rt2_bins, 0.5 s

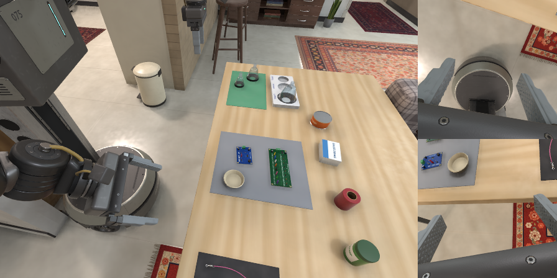R 491 -435 130, 73 12 -67, 5 -99 -12, 110. L 588 58 236, 4 -4 -100, -12 -99 4, 78. Camera 608 -630 536, 2 65 -76, 100 -2 1

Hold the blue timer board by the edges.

0 174 176 113 120 137 120 0 140 117 125 116 107 82 103
